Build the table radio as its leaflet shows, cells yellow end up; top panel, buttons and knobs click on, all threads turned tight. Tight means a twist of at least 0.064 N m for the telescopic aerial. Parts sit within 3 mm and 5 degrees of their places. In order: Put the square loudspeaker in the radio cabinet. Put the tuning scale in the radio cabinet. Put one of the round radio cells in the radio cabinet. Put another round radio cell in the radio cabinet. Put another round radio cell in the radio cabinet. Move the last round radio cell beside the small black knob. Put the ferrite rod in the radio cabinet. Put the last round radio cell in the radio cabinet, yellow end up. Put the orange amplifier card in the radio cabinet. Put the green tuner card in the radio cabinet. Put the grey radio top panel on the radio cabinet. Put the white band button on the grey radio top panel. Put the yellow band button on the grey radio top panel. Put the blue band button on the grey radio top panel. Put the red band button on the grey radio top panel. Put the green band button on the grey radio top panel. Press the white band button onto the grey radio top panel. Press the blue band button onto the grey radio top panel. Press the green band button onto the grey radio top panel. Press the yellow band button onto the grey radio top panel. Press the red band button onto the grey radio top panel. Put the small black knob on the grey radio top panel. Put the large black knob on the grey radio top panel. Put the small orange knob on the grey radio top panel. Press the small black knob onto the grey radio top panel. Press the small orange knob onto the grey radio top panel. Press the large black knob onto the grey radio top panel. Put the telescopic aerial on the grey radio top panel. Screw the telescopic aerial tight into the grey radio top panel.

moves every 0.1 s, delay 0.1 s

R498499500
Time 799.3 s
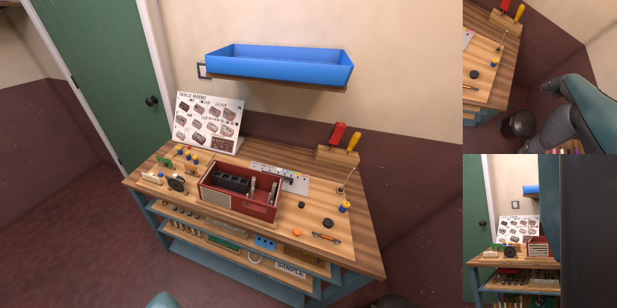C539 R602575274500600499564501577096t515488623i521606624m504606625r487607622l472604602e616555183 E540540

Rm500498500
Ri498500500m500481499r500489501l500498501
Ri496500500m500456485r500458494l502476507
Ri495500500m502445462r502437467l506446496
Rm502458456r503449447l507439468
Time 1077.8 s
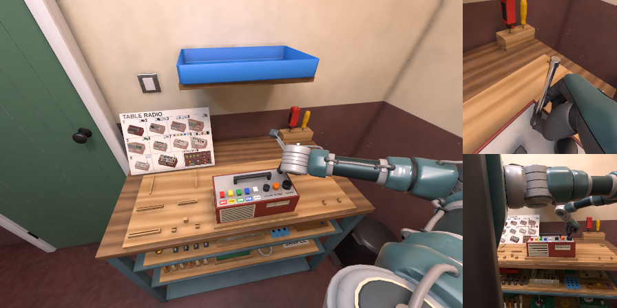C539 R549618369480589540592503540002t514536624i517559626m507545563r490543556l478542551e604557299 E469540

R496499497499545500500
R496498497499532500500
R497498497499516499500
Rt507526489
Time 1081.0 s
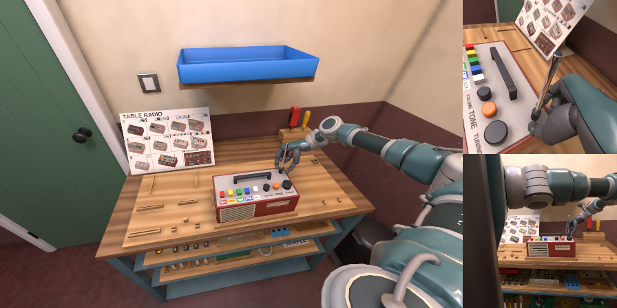C539 R549618370481590461411500545013t515527624i515567625m507544574r490541566l478539560e601559303 E469540

R496499498500457500500
R498500497500470499500
R499500497500483499500
R501499497500493499500
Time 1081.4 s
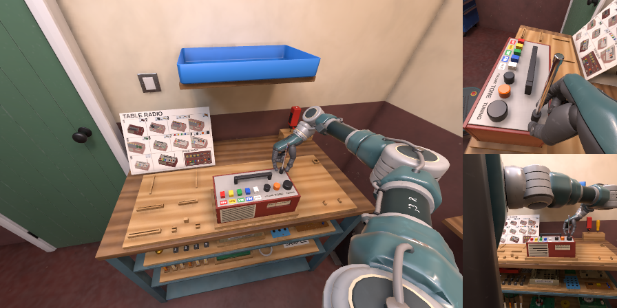C540 R549618370499590457400500502013t515527624i515567625m507544574r490541566l478539560e590564314 E469540

R500499498
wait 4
R500500499
hold
hold
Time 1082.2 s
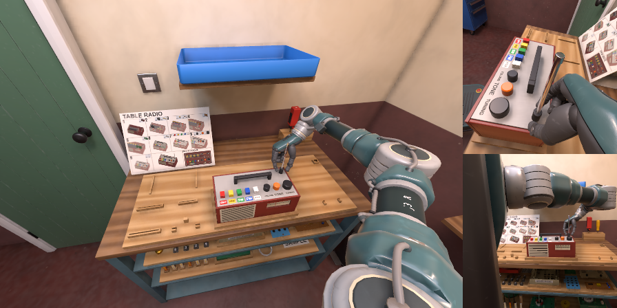C539 R549618370500590457400500500013t515527624i515567625m507544574r490541566l478539560e589564315 E469540

hold
R498500498t500504500i500496500
R497500498t500505500i500495500
R497499498500501499500t500505500i500495500
Rt500504500i500495500
R500499498500503500500t500502500i500495500
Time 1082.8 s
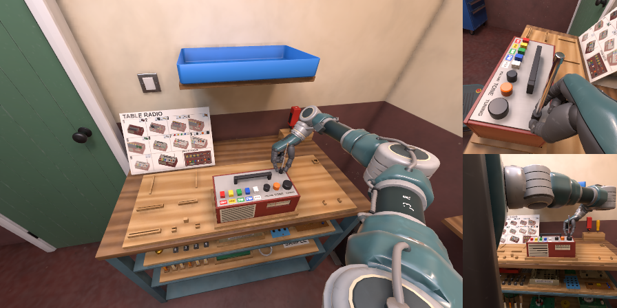C539 R549618370501590457400501501006t515531624i515562625m507544574r490541566l478539560e589564315 E469540

R500499498500506501500t500499500i501495500
R501499498500514500500t501506498i501495498
R502500498500524500500t502518494i503485494m500500497r500500498l501501498
R503500497500537500500t503528489i504477489r500500497
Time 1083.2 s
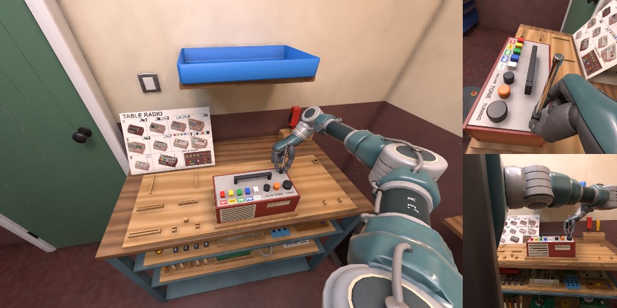C540 R549618370495590457401501514004t515532624i516559625m507544574r490541566l478539560e595563310 E469540

R503499497500548501500t504529488i505475488m500500497l501500497
R503499496500553501500i504475488m500500497r500500497l501500497
R503499495500553501500t505527489m500500497r500500497
R502499495500545501500m500500497r500500497l500500498e520480462
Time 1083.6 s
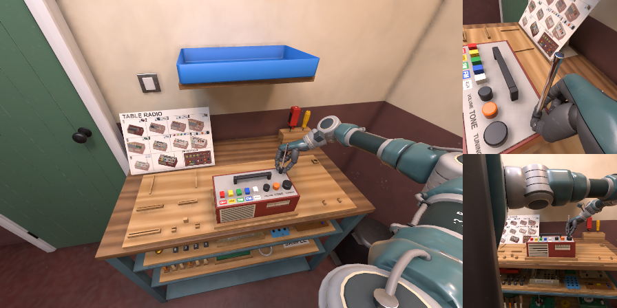C539 R548618370469590469431501573002t513534624i516558625m507544570r490540562l479540556e609553292 E469540

R502500496500535500500m500500497r500500497l500500498e512485473
R501500496500529500500e506484483
R501500496500527500500t506526489m500500497r500501497l500501498e502478489
R500499496500524500500e499476494
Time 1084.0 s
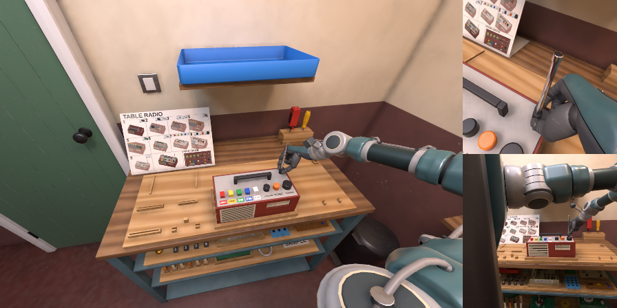C539 R549619370457590488475501597002t514535624i516559625m507544567r490540559l479540554e612545283 E469540

R500499496500521500500m500500497l500501498e498481497
R499499496500519500500r499501498e499492498
R499499496500518500500e502503496
R499499496500519499500m500501499r499501499l500501499
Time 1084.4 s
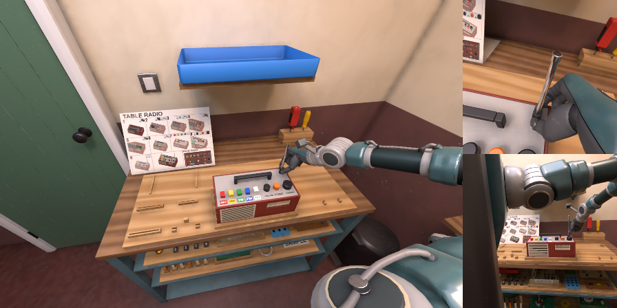C539 R549618369455589501505501600002t514535624i516559625m507544564r490542557l479541552e612541281 E469540

R499500496500522499500
R499500496500530499500
R499500496500536500500
R498499496500542500500
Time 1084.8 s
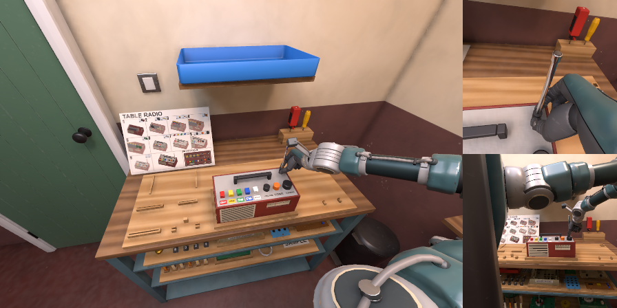C539 R549618369459590517540501592002t514535623i516559625m507545563r490542556l478542551e612546283 E469540

R498499496500549500500
R497499496500553500500
R496499496499555500500
R496499496499551500500
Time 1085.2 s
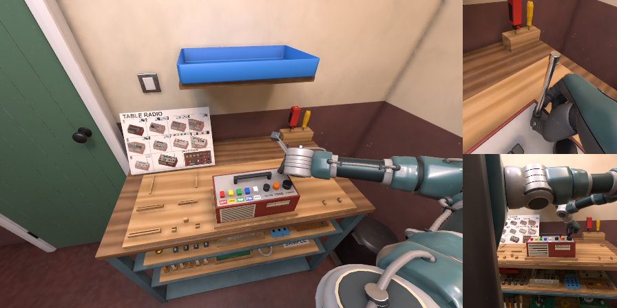C539 R549618369478589540589502546002t514535624i516559625m507545563r490542556l478542551e604558300 E469540

R496499497499544499500
R497498497499530499500
R498498497499515499500
Rt506525489r500501500
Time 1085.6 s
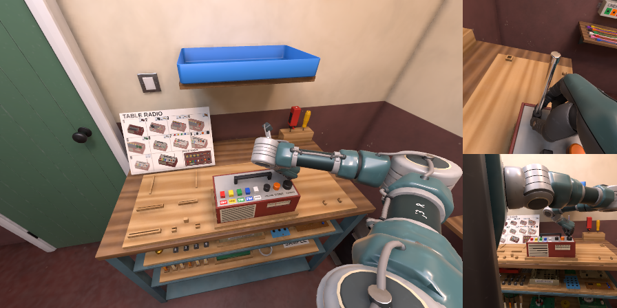C540 R549618369501589545600502494002t514535624i516559625m507545563r490542556l478542551e594566311 E469540

hold
hold
R501498498498498499500t502513496i502486495
R502498499497495499500t499500500i500500501r500499500
